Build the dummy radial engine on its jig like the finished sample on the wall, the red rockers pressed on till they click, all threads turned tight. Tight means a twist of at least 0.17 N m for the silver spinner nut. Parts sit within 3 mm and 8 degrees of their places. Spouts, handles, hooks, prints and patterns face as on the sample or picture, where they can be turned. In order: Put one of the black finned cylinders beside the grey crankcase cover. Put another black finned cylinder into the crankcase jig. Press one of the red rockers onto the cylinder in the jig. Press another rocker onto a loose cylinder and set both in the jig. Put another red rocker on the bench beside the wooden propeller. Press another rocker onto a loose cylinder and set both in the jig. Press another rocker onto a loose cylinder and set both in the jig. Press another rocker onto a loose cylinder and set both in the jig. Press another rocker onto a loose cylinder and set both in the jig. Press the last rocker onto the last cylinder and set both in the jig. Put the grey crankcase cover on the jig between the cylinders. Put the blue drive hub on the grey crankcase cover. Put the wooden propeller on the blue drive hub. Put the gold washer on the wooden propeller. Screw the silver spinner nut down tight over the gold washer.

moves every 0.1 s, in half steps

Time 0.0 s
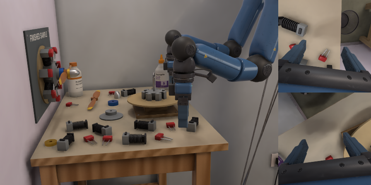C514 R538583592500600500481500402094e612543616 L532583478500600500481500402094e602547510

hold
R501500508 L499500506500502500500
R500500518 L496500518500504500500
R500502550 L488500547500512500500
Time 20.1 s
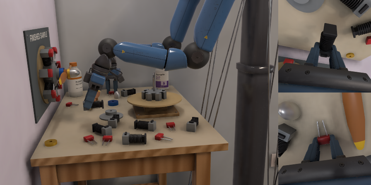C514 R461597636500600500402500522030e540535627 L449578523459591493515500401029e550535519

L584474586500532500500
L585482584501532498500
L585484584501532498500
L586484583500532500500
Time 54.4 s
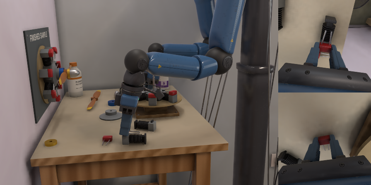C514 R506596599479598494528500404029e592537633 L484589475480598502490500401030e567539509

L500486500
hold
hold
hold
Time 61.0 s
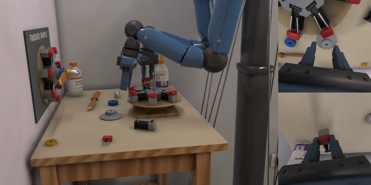C514 R510576623493598520406501465029e589538628 L481569540479598502491500400044e566539520

R551472464500400500500 L458524389498406499500
R547474455501398498500 L463524387497404501500
R540474446499398497500 L471526386497404501500
R535474437498400499500 L474526383499406502500
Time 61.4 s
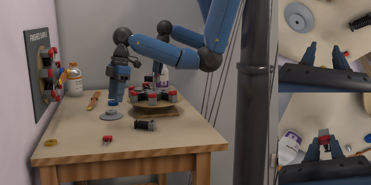C514 R520570613481598510458501409029e602534637 L473575515484598488559500419044e560538518

R528474429498400499500 L479534381499408502500
R525474421501398498500 L484544381498410499500
R518472412500400500500 L489554389498426499500
R512476406498400499500 L492560406500444500500
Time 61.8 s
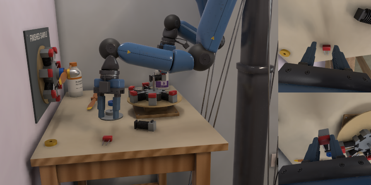C514 R526564596479598494533501406029e598534645 L470584490495598480596500471044e552535512

R506492404499406497500 L497548439499468502500
R500508408499418497500 L500526471499488502500
R497512435498446499500 L500510491
R497512463498472499500
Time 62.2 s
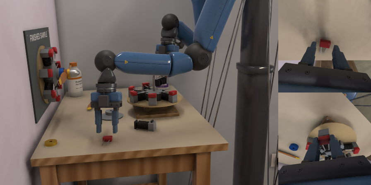C514 R527564579487598484578500438029e586538639 L469591481497598480599500486044e549534510

R499508487500488500500 L501500503
hold
hold
R498498499
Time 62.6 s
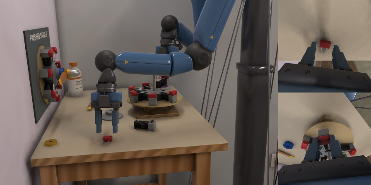C514 R526565576488598483583500445029e585538639 L469591481497598480599500486044e549534510

hold
R500502500 L501504498
R501508503497500501500 L502512496498502499500
R501514503 L502518496
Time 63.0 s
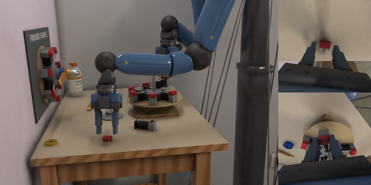C514 R526565576488598483583500445029e585538639 L469592481497598479599500486044e549534510

R502520501 L500520496500500500460
R500526500 L500520496500500500460
R500528500 L499514497500500500460
R500524500 L499506497
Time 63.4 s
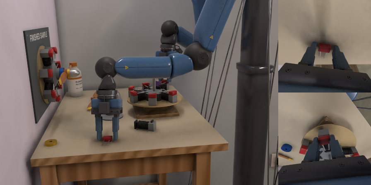C514 R526571576488598482583500445029e587537641 L469596480497598479599500485039e549534509

R500518500500500500511 L501502498500500500461
L502500501
R500502500
L500500500
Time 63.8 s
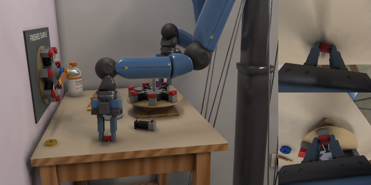C514 R526574576488598482583500445037e588537641 L469597480497598479599500485030e549534509

hold
hold
hold
hold
R500492500500500500521 L505498502500506500500
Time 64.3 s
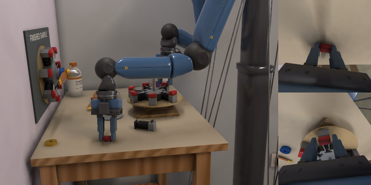C514 R526574576488598482583500445040e588537641 L469597480497598479599500485030e549534509

R497482501 L513494506500518500500
R484466497 L529486513500540500500
R466458489 L549478522500564500500
R440466477 L562474528500582500500
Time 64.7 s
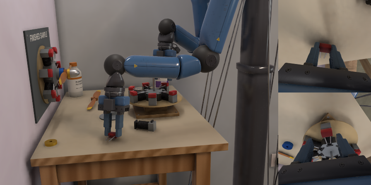C514 R522567575488598482583500445061e584539636 L476594483491598481590500456030e559538511

R417480465 L568472533500592500500
R402498454499496502500 L571474537500596500500
R397512451497488503500 L570476538500596500500
R395516450491476505500 L570478540501596498500
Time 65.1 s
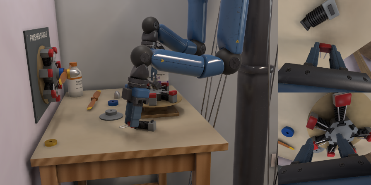C514 R505566567488597481585500447061e568541622 L489588489481598490547500412030e579541516

R397516447486464507500 L569482542501594498500
R398522443481456509500 L565488540500588500500
R401532442479452508500 L554496536500576500500
R410550442481454507500 L535504525500550500500
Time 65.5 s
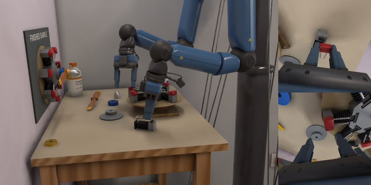C514 R482570555491594467596499473061e551538612 L504585498479598504481500402030e592540520

R423564443485462504500 L517512512500526500500
R450564455488476501500
R474556471493488501500 L500504500
R492538483 L502500501500500500500
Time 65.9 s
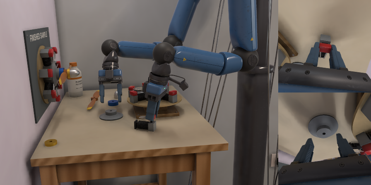C514 R468583544499590457600499497061e538533607 L507586501480598508464500407030e594540521

R501520494
R504508500
hold
hold
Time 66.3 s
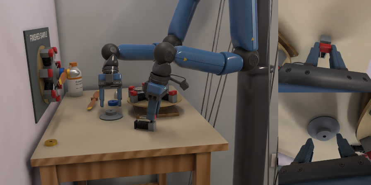C514 R467587543499590456600500498061e538533606 L507586501480598508464500407030e595540521

hold
hold
hold
R502504496 L500502500498502499500
